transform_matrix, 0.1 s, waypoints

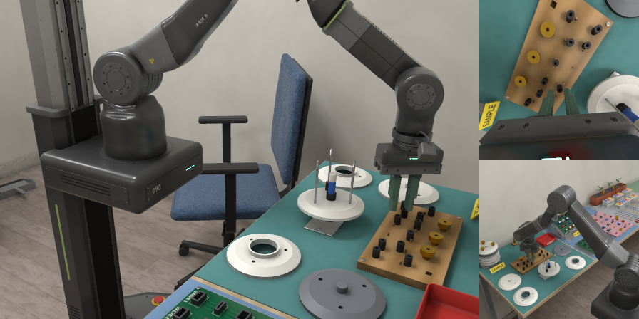R 655 76 59, 0 0 -100, -87 -50 0, 20. Base. Camera 745 -754 480, -44 81 -39, 88 47 0
matrix: 0.498 -0.867 0.001 0.655 -0.867 -0.498 0.002 0.076 -0.001 -0.002 -1.000 0.059; gripper: 0.020
base: 0.000 0.000 0.000

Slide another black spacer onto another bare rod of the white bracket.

matrix: 0.505 -0.863 0.004 0.653 -0.863 -0.505 -0.002 0.076 0.003 -0.002 -1.000 0.043
base: 0.001 0.000 0.000
